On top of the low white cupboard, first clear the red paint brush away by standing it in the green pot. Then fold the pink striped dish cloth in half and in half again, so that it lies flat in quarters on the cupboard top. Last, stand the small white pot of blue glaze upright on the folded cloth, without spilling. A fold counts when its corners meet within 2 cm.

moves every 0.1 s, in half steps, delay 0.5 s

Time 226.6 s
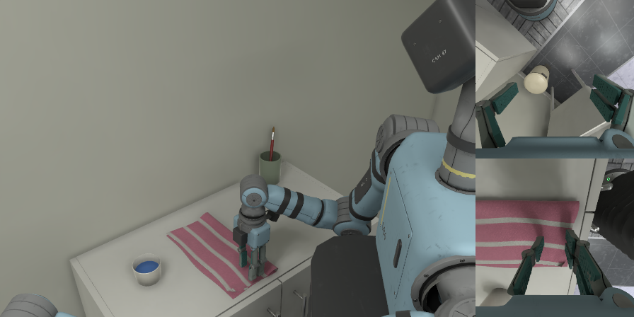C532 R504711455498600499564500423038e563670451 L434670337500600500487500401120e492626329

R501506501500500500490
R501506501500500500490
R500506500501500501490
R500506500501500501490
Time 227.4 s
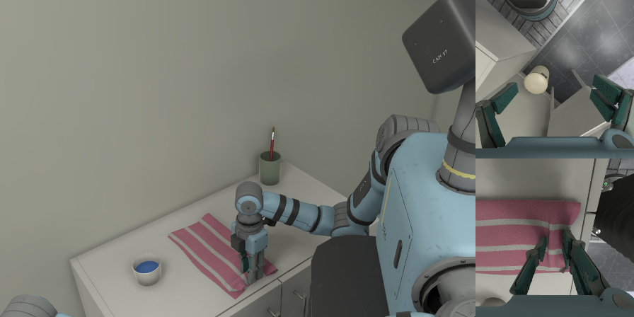C532 R504712455500600500564500423024e562670450 L434670337500600500487500401120e492626329

hold
hold
R501486501509500508500
R500468503517500517500
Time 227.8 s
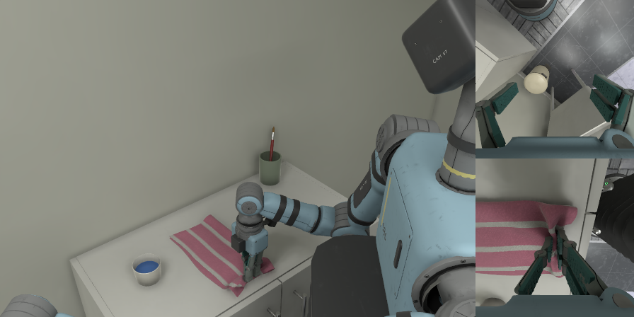C532 R504713455500600500564500423006e562670450 L434670337500600500487500401120e492626329

R496454504522500524500
R492446511524500526500
R482442521526500525500
R474440533523500522500
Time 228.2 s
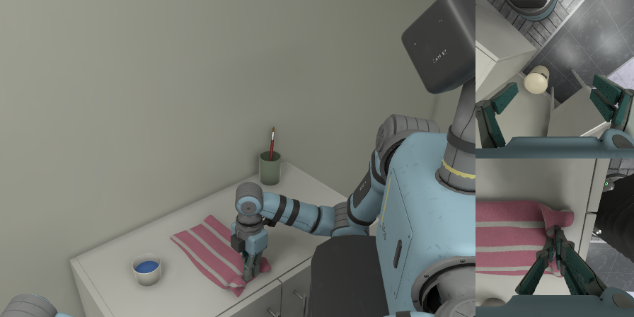C532 R504712455500600501564501423003e562670450 L434670337500600500487500401120e492626329

R461444546517500517500
R453454554510500507500
R446468562499500496500
R444478566489500489500
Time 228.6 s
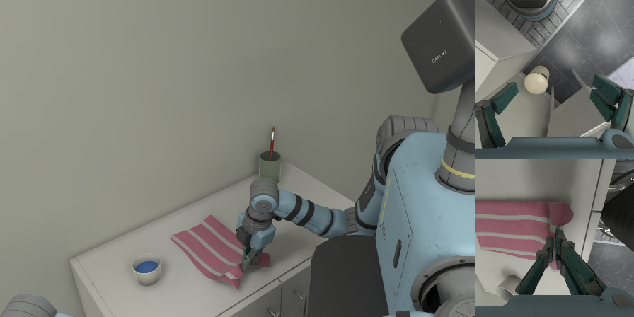C532 R502701458480596519561527426003e567672447 L434670337500600500487500401120e492626329

R444490566481500482500
R450502560477500478500
R453512557476502476500
R453522554477502478500
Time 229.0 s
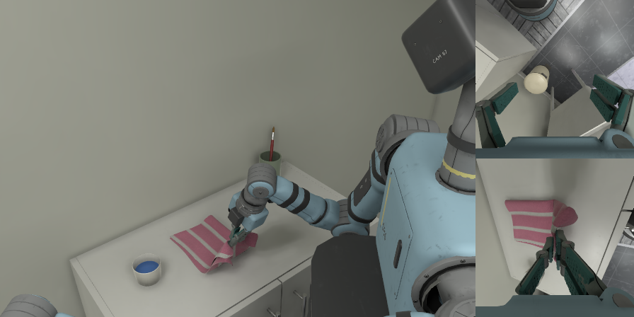C532 R493691469475594525560535428003e559667455 L434670337500600500487500401120e492626329

R456536552484500485500
R458550549493500493500
R467556537
R476554527504500504500
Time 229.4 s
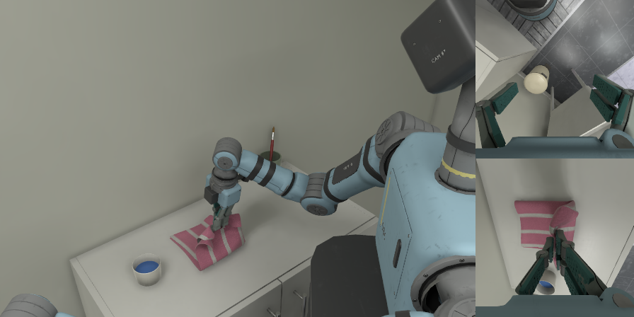C532 R483691481489599511563516424003e547658463 L434670337500600500487500401120e492626329

R485544519507500507500
R490534510
R494520506
hold
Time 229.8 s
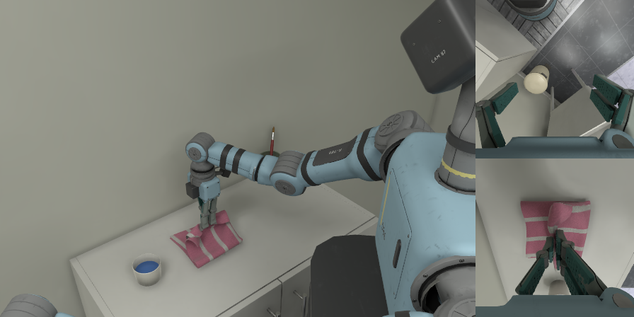C532 R474702492501600499564499423003e526641464 L434670337500600500487500401120e492626329

hold
hold
R500500500501500501540
R500500500501500501540
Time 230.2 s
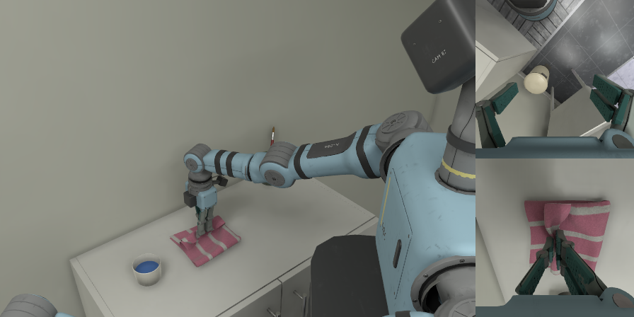C532 R472709494499600501564502423003e523637463 L434670337500600500487500401120e492626329

R500500500500500500540
R500500500500500500540
R499500499500500500540
R500500500500500500536
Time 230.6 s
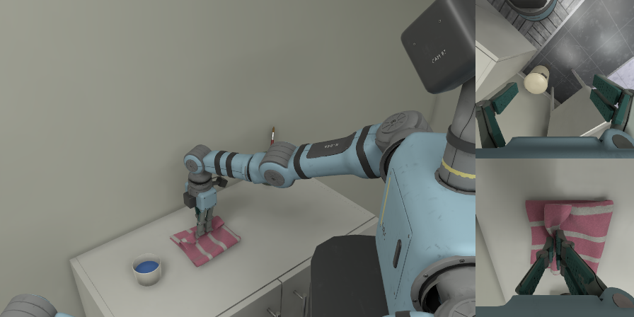C532 R472709494498600502564503423003e523637463 L434670337500600500487500401120e492626329

hold
hold
hold
hold
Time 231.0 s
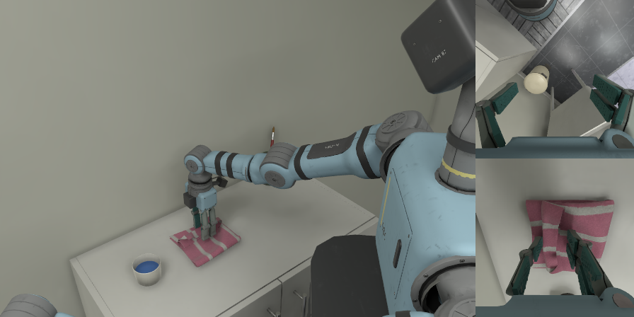C532 R472710494498600503563503423043e523638463 L434670337500600500487500401120e492626329

hold
hold
R500496500
R499482499500506500500
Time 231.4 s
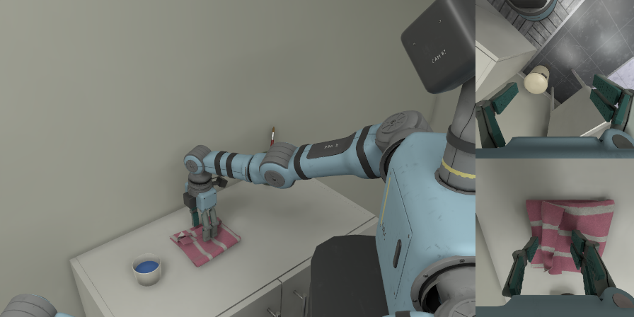C532 R472709495498600503564503423077e523638463 L434670337500600500487500401120e492626329

R500468497500514500500
R503470494500526500500
R506478491500534500500
R508486489499538499500
R510492487499538499500
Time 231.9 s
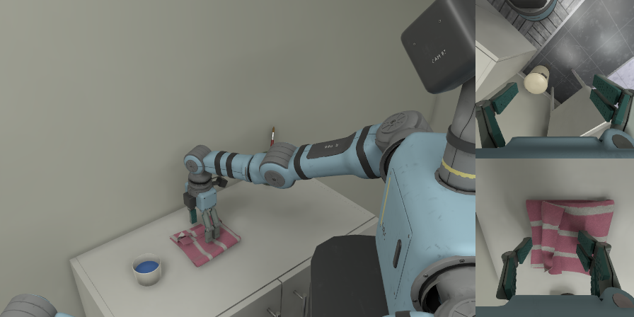C532 R471709495498600503563503423080e523638463 L434670337500600500487500401120e492626329

R508496486499538499500
R508498486499538499500
R510500484499538499500
R511502483500538500500
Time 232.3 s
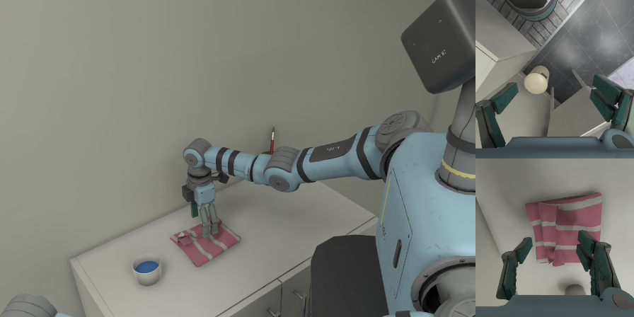C532 R472703493498600503547504412080e526642463 L434670337500600500487500401120e492626329

R508502483500538500500
R510502484500538500500
R510502484499538501500
R510504484497538500500
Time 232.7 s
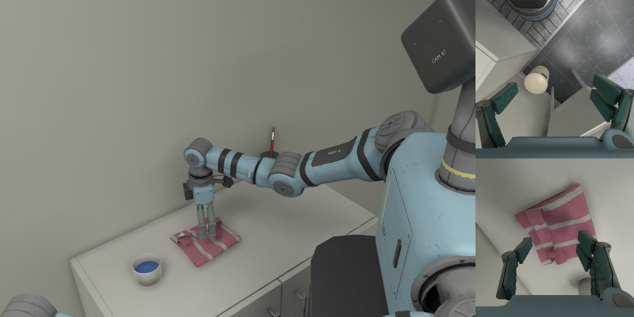C532 R474702491500600503520503402080e528645463 L434670337500600500487500401120e492626329

R508504486499538499500
R508504486499538499500
R508504486499538499500
R508506486499538499500
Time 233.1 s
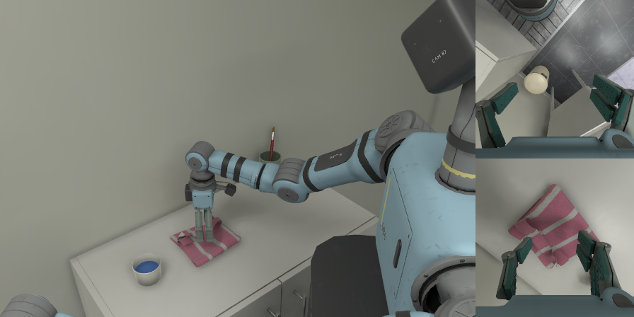C532 R475703487500600504495504400080e530648462 L434670337500600500487500401120e492626329

R507510490499536499500
R506514491500536500500
R503516494500538500500
R500518497500538500500
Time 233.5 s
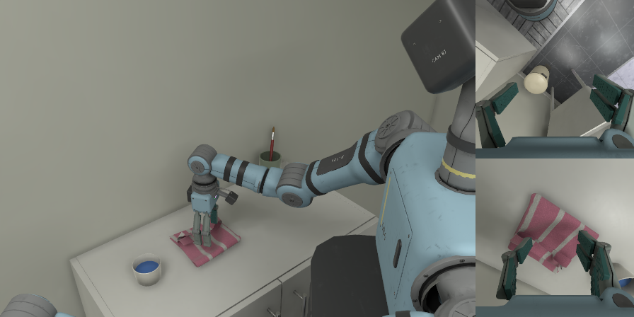C532 R477703484501600503464503407080e533651461 L434670337500600500487500401120e492626329

R499524501500532500500
R494530506501526501500
R486522517501516501500
R476508527
